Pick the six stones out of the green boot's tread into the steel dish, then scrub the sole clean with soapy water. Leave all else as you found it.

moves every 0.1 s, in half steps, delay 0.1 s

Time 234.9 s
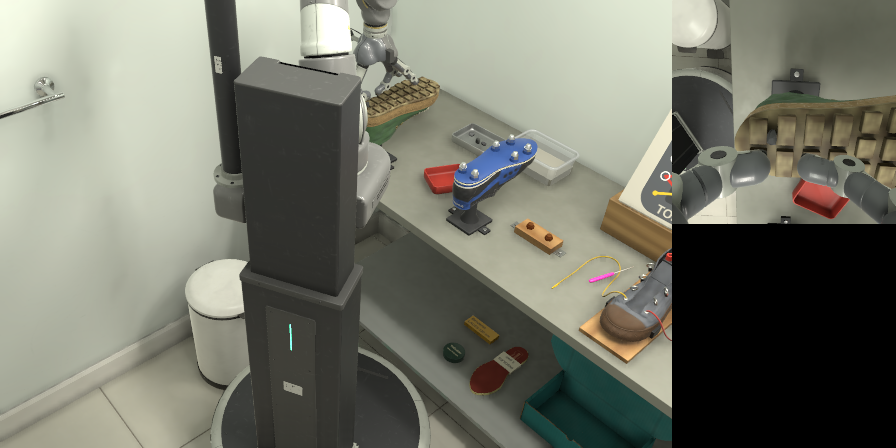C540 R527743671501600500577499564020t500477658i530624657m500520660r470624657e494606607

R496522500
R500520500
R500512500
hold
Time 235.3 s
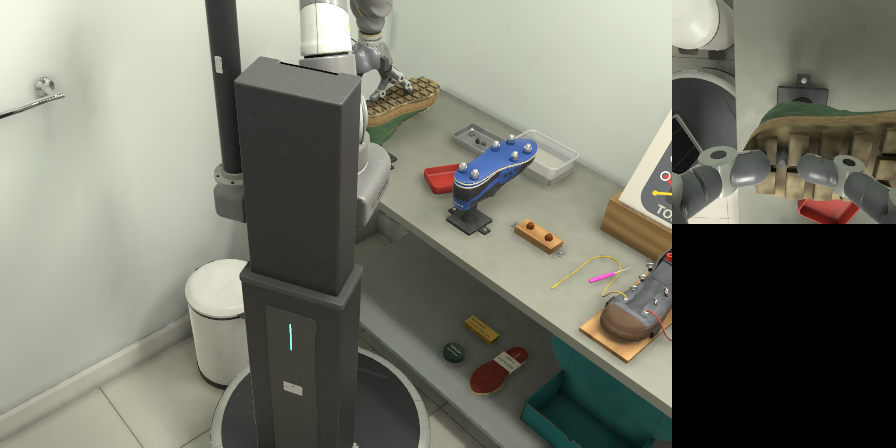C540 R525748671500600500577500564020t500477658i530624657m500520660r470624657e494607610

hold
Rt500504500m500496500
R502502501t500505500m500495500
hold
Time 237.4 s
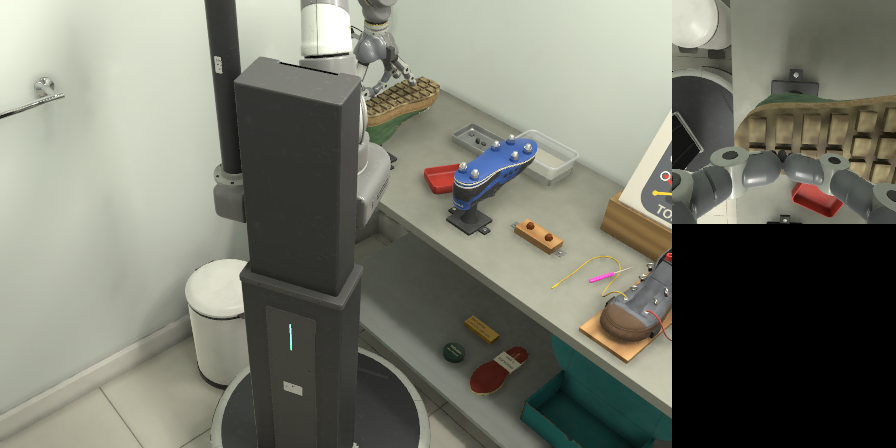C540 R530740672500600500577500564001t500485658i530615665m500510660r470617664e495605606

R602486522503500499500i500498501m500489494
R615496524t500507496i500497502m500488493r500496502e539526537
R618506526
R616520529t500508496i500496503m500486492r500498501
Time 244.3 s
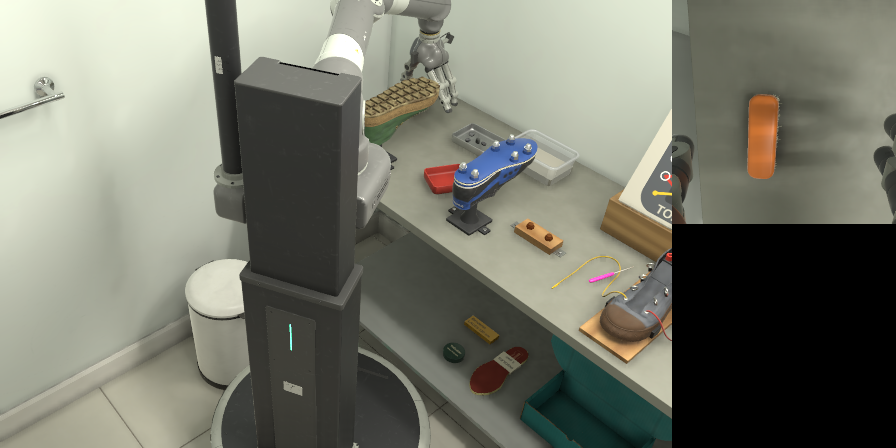C540 R572774736503600509563505423152t500409677i530591678m500590678r470624657e515674652

R492504507t500511499i500488500m500488500
R485510510500502500500t500510499i500489499m500489499
R481514515t500509499i500490499m500490499
R479516514t500508500i500489500m500489500
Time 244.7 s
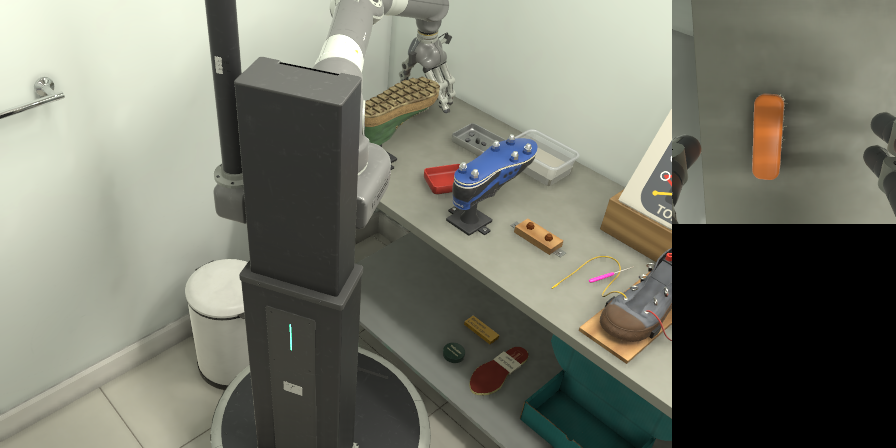C540 R570775737503600509563505422137t500418676i530579678m500578678r470624657e515675653

R481516510t500507500i500488500m500488500
R485518506t500507500i500488500m500488500
R492522502t500507500i500488500m500488500
R496526498t500508499i500488500m500488500
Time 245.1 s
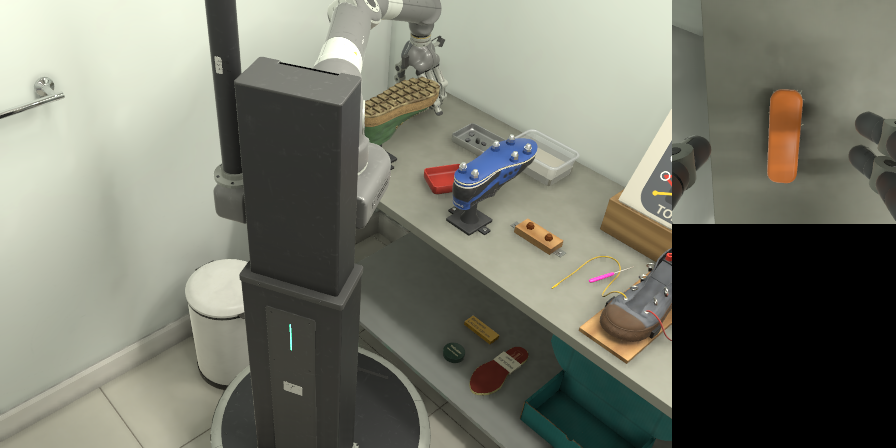C540 R566779739503600509563505422115t500426676i530565678m500565678r470624657e514679653

R500526500t500508499i500488500m500488500
R500524500t500509499i500488500m500488500
R500520500t500510500i500488500m500488500
R500516500t500510500i500488500m500488500
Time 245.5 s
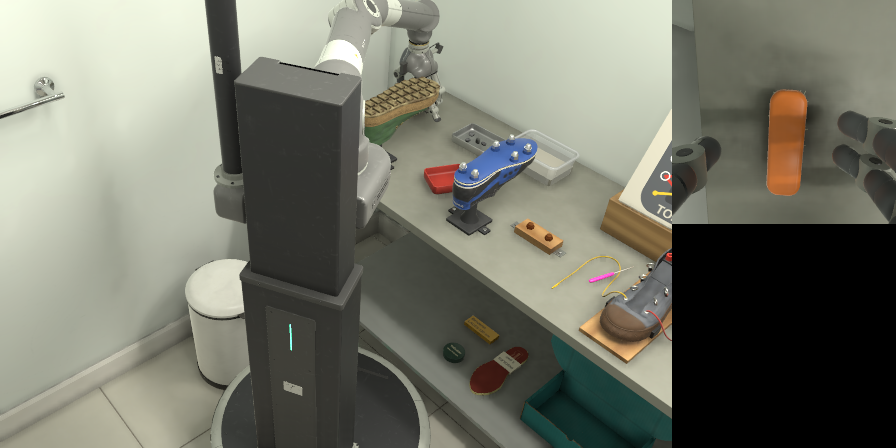C540 R565784739503600509563505422092t500435676i530551678m500550678r470624657e514682653

R500512500t500511500i500489500m500490500
R500508500t500511500i500495500m500495500
R500504500t500512500i500496500m500497500
Rt500512500m500498500
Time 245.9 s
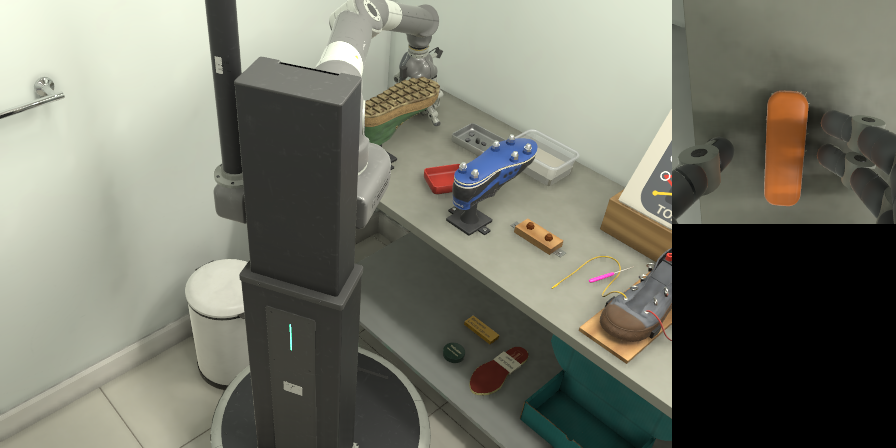C540 R565788739503600509563505422067t500449676i530538678m500538678r470624657e515684653

Rt500502500i500499500m500499500
Rt500505499i500494499m500494499r500498502
R500498500501500498500t500502500i500499500m500499500r500501500
Rt500505500
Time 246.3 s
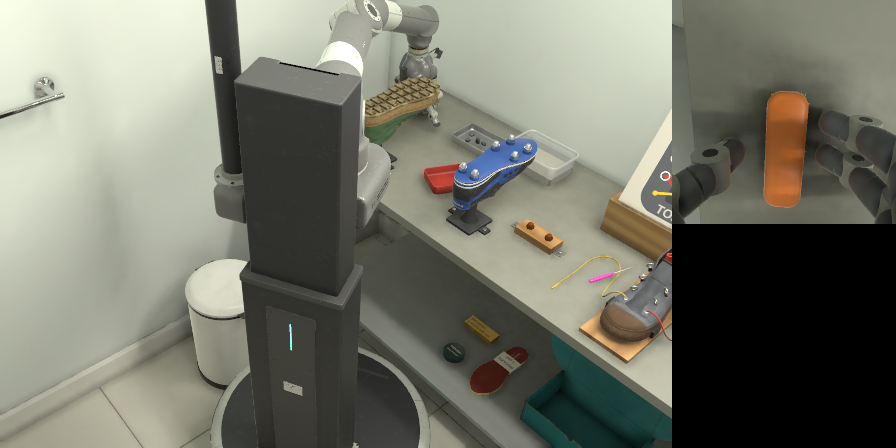C540 R565788739503600509563505422058t500455676i530536678m500536678r470624657e515684653

Rt500504500i500496500m500496500
Rt500505500
Rt500505500i500495500m500495500
Ri500495500m500495500
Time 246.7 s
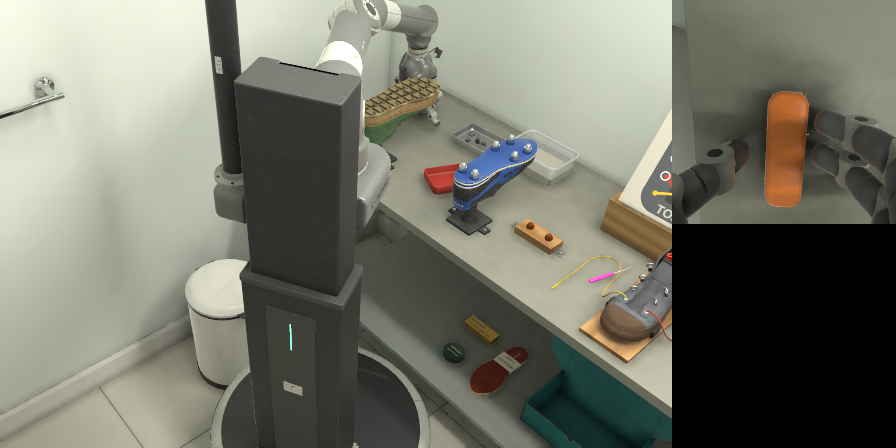C540 R565787739504599510563505422049t500460676i530532678m500532678r470624658e514684653

Rt500505500i500496500m500496500
Rt500505500i500496500m500495500
Rt500505500i500496500m500495500
Rt500505500i500496500m500496500
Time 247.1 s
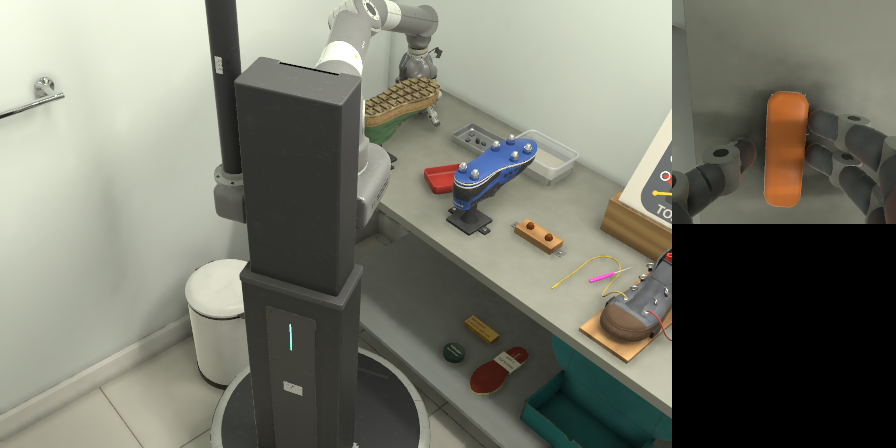C540 R565787739504599510563505422039t500465676i530527678m500527678r470624658e514684654

Rt500504500i500496500m500495500
Rt500504500i500496500m500495500
Rt500504500i500496500m500495500
Rt500499500i500495500m500501500
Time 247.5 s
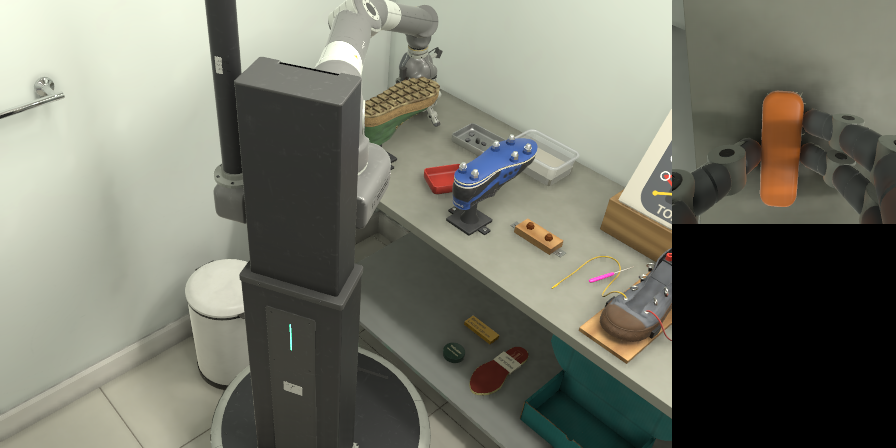C540 R565787739504599510563505422030t500469676i530523678m500523678r470624658e514684654

Rt500507498i500495498m500494498r500499500
Rt500516495i500490496m500488496r500496503
Rt500524491i500485494m500482493r500493506
Rm500482493r500493505
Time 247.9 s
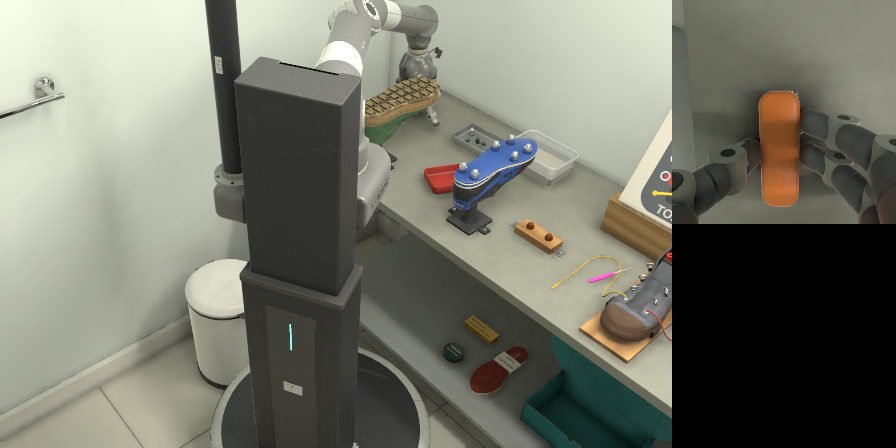C540 R565788739504599510563505422028t500471675i530520677m500521678r470619662e514684654

R500496500t500522492i500485495m500480493r500494504
R500484500r500495504
R501470498r500492505
R505462498r500492505
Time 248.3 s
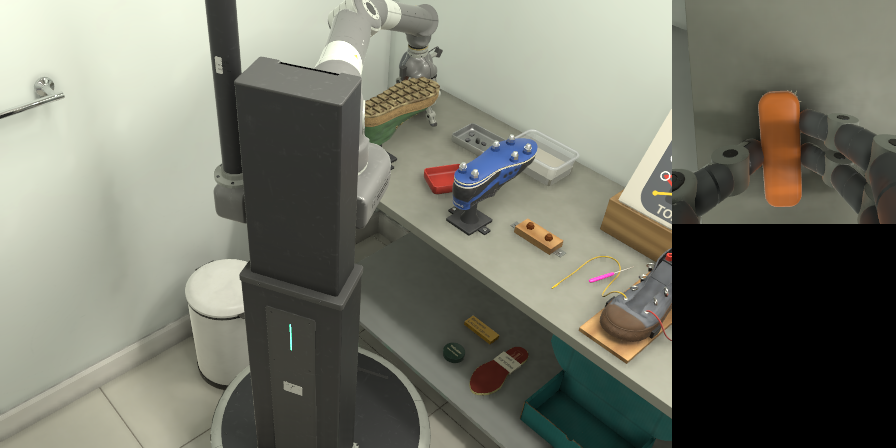C540 R565786739504599510563505422026t500472675i530519677m500522678r470611668e514683653

R511460497499502502500r500495503
R527458488499506502500r500496502
R545458477499510502500e510476494
R564462462499516502500r500496502
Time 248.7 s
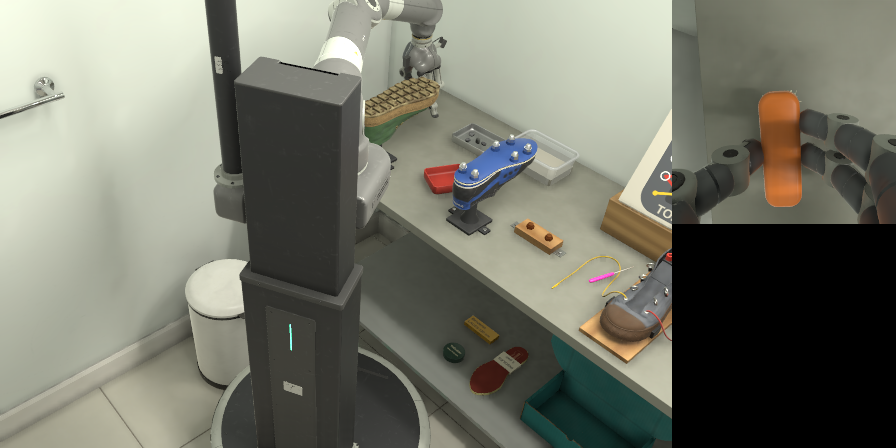C540 R568777738504599510561505421026t500473675i530519677m500522678r470604672e514677653

R578472449498520504500r500496502
R591480438498524504500
R596486429495526504500
R592488423495528504500m500479492r500497501
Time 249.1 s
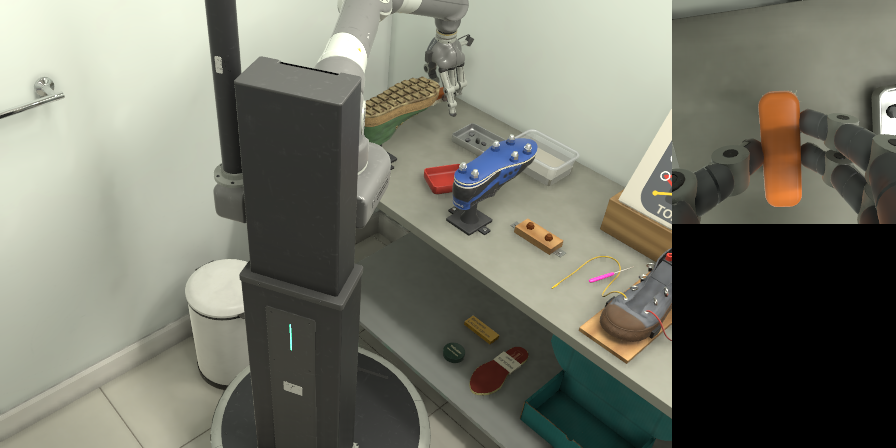C540 R585771727503600508548506413026t500473675i530519677m500522678r470599675e521672651

R590488419496530503500
R586486417497530501500
R584486416496530503500r500498501
R584486414496530503500
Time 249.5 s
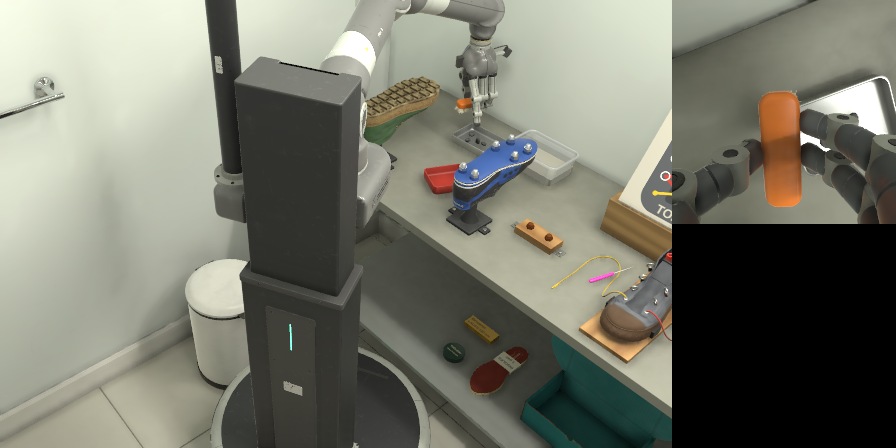C540 R605768710502600505527505404026t500473675i530519677m500522678r470596676e531668648

R583486411497530501500e541494484
R580486412497530501500e540496481
R578486411496530503500e547498476
R577488412496530503500e548502474
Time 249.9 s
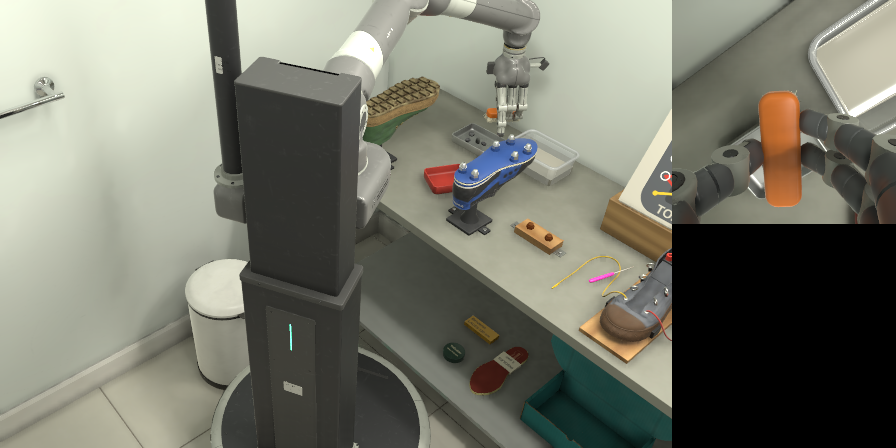C540 R624765690501600503504503400026t500473675i530519677m500522678r470595677e540666643

R573492417497528501500e547506476
R561500431497524501500
R547508448497518501500
R532514467498512499500
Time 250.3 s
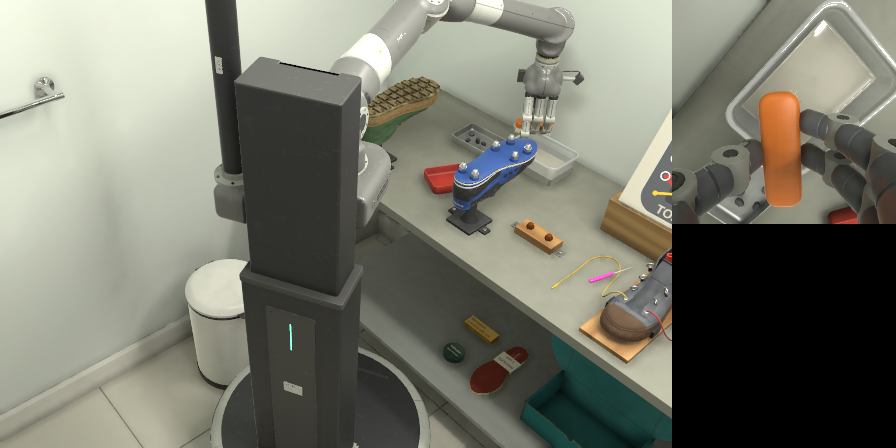C540 R640763672500600501483501402026t500473675i530519677m500522678r470595677e551667638

R517514482498508499500
R507508492
R501502498501500498500
hold
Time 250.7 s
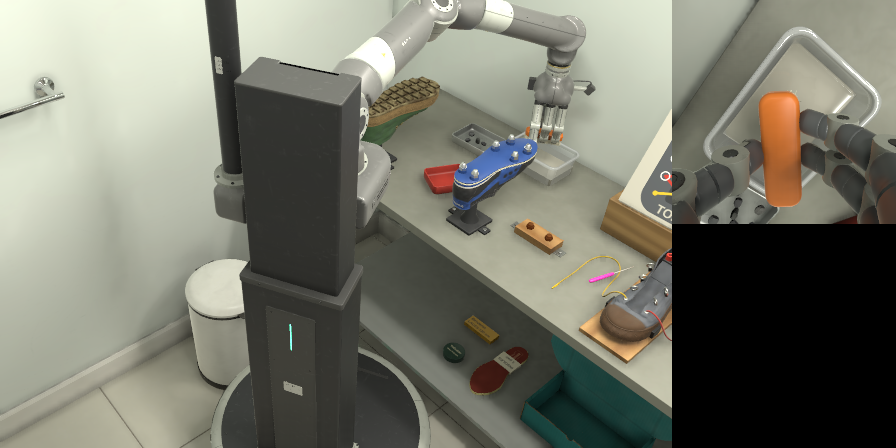C540 R645766667500600500476500403026t500473675i530519677m500522678r470595677e555670636

hold
R500514500
R502530501
R501544503
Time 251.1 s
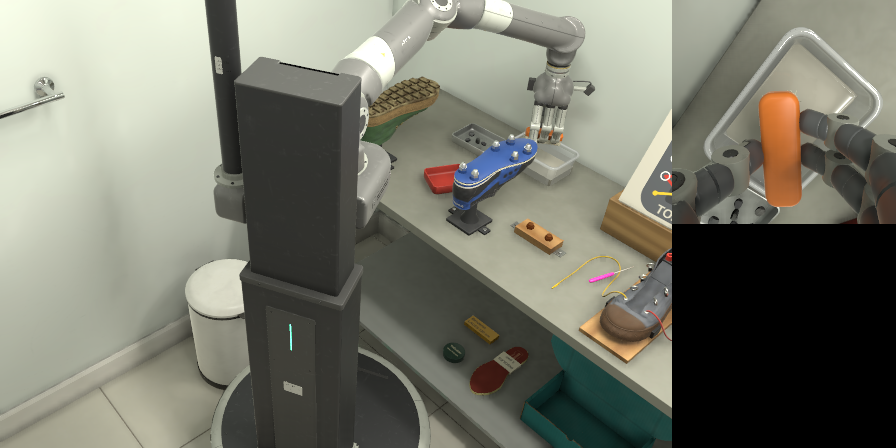C540 R645767667501600500476500403026t500473675i530519677m500522678r470595677e555670636

R499552502
R498552499
R500544500
R501534498500500500500
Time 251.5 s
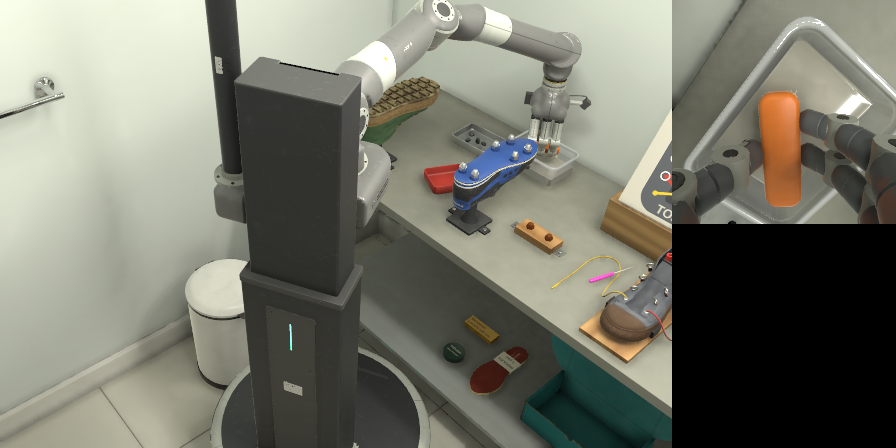C540 R645778668500600500476500403026t500473675i530519677m500522678r470595677e556676636

R500524500
R500512500
hold
hold
